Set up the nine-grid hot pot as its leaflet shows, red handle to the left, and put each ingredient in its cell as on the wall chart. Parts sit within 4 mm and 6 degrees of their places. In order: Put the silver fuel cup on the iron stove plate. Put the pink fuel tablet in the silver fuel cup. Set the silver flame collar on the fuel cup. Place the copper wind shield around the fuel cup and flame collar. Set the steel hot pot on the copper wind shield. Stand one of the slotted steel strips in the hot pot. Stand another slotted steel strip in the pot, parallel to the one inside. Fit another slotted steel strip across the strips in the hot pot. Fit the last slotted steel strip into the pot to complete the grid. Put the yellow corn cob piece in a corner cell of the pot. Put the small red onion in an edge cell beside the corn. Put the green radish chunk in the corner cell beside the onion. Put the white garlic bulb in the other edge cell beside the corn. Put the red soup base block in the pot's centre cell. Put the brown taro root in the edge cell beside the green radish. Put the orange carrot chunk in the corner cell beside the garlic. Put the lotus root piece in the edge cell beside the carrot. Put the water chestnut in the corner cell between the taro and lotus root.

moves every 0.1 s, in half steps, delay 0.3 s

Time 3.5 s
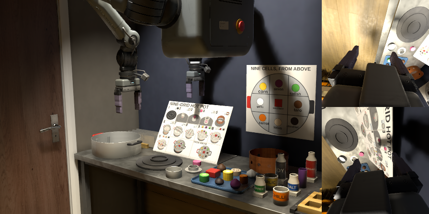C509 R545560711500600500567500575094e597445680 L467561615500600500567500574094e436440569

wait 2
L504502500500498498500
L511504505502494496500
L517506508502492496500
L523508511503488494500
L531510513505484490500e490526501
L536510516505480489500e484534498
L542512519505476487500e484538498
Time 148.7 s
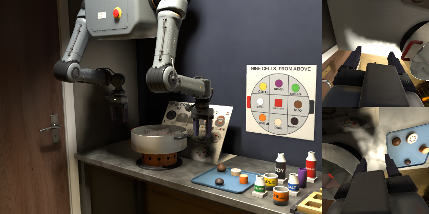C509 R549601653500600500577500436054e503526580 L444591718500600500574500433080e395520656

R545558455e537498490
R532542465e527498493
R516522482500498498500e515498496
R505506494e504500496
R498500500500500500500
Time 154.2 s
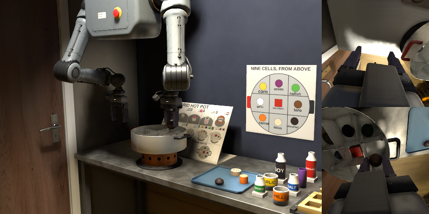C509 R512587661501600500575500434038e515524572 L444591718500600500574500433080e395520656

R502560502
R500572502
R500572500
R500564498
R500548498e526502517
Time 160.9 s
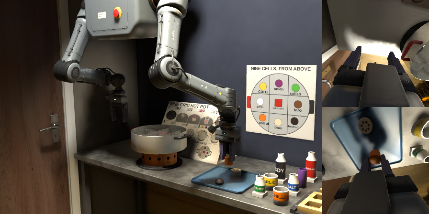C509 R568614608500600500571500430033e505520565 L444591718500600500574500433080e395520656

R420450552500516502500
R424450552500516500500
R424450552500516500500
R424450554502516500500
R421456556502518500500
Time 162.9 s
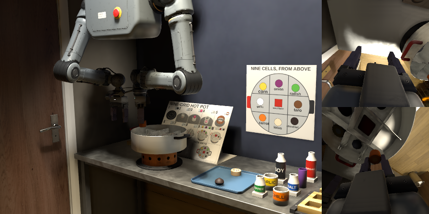C509 R476584669500600500511500401033e526530594 L444591718500600500574500433080e395520656

hold
hold
R500518500
R500536500
R502546500500502500500
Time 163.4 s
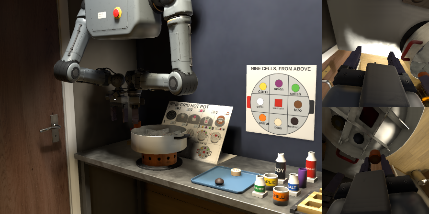C509 R469586673500600500506500400033e522531600 L444591718500600500574500433080e395520656

R502552500
R500556500
R500554500
R500548500
R500542500
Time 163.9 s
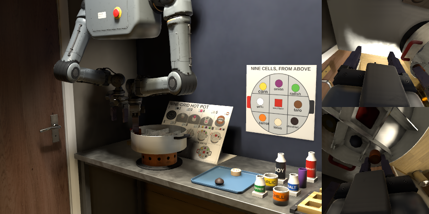C509 R469597673500600500505500400033e521531600 L444591718500600500574500433080e395520656

R500534500
R500524500500500500510
R500514500500500500503
hold
hold
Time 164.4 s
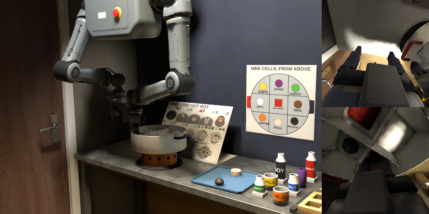C509 R469609673500600500505500400033e520532602 L444591718500600500574500433080e395520656

hold
hold
hold
hold
R500474500
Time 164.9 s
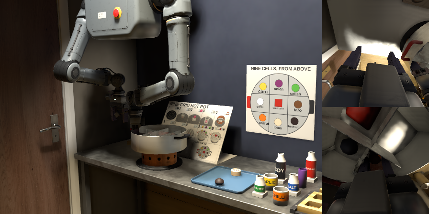C509 R469610673500600500505500400036e519532602 L444591718500600500574500433080e395520656

R500446500
R500420500
R504406498500498500500
R519414492500494500500
R540436482500490500521e516494464
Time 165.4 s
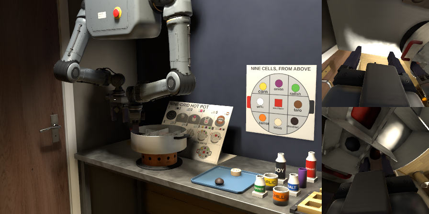C509 R469602673500600500505500400036e520531601 L444591718500600500574500433080e395520656

R566470469500486500500e518490442
R587496461498482500500e520484426
R597510458498480498500e515480419
R599512459500478498500e503474418
R599514457500478500500e489472418
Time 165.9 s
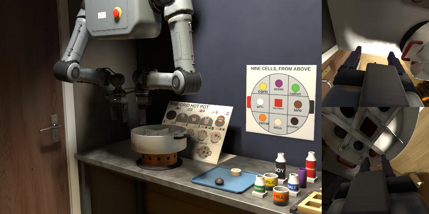C509 R480585669500600500514500401036e525530592 L444591718500600500574500433080e395520656

R599512459500478500500
R599512459500478500500
R599512459500478500500
R599514459500480498500
R601512461500480498500
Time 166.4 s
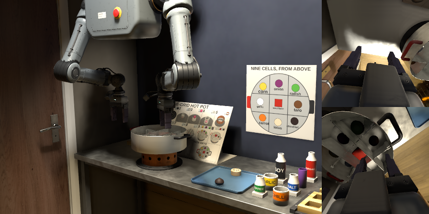C509 R508588657500600500535500406057e523523570 L444591718500600500574500433080e395520656

R601512461500478498500
R597516458500478500500
R593526460500480500500
R586540465500482498500
R584552467500484498500e531524532
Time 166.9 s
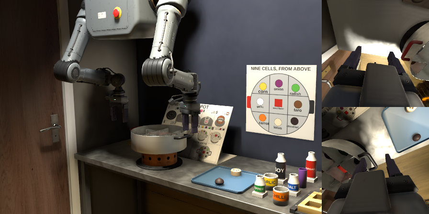C509 R535592645500600500553500415057e499519565 L444591718500600500574500433080e395520656

R582562467500484500500e552524522
R580564468500482500500e563522513
R578566468500482500500e570518504
R580564466500484498500e576512500
R578562468500484498500
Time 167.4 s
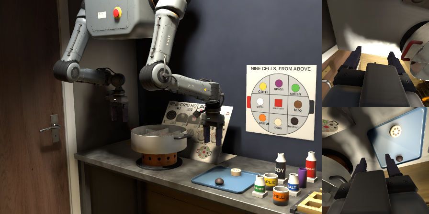C509 R556603636500600500566500425057e496524578 L444591718500600500574500433080e395520656

R563552473500486500500
R546538481500490500500
R523520490
hold
hold
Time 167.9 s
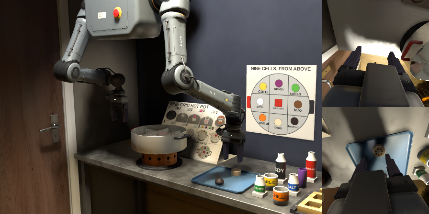C509 R578622627500600500577501437057e516527579 L444591718500600500574500433080e395520656

hold
R502512500
R502526500
R502534500
R500536498
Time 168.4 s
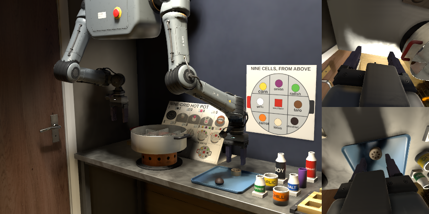C509 R580623626500600500578500438057e520527579 L444591718500600500574500433080e395520656

R498530498
R500522500500498500500
hold
R500504500
hold
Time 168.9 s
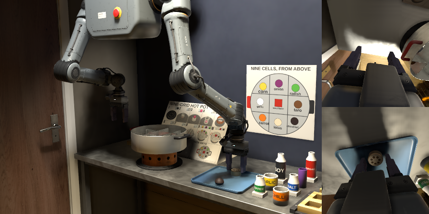C509 R580632626500600500578500438057e524527580 L444591718500600500574500433080e395520656

R500500500500500500481
hold
hold
hold
hold
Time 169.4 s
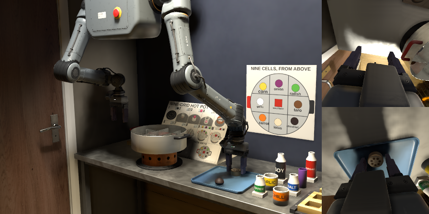C509 R581633626500600500579500438057e525527581 L444591718500600500574500433080e395520656

hold
hold
R500500500500500500495
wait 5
R498478502
R492454503
R473442507
R450438517500502500500
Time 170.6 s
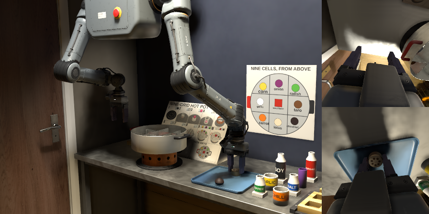C509 R581633626500600500579500438042e525527581 L444591718500600500574500433080e395520656

R433436523
R425438526
R423438526
R423438526500502502500
R423436528
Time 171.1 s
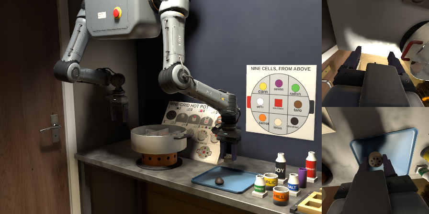C509 R571618629500600500578500438042e512526576 L444591718500600500574500433080e395520656

R421436528500502500500
R421438526
R423440526
R420448530500502500500
R416462531
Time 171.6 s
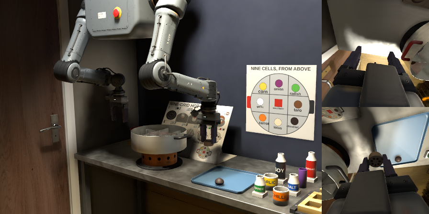C509 R550600636500600500577500437042e495521572 L444591718500600500574500433080e395520656

R410478530
R406490536500502502500
R402494536
R402494536
R402494534502502502500
